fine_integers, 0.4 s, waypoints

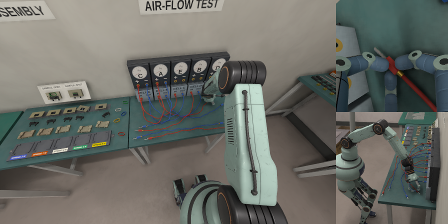R 607 -255 7, 39 -48 -79, -49 61 -62, 13, tips 0 -14 133, 14 5 133, -14 6 133. Base. Head -10 54. Camera 45 198 693, 58 -10 -81, -17 -98 0
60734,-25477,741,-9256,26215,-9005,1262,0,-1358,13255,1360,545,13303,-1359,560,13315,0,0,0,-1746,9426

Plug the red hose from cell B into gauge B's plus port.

60821,-25596,447,-9251,26202,-9053,0,0,-1091,13076,703,443,12951,-700,363,12963,11,-5,-1,-1769,9402
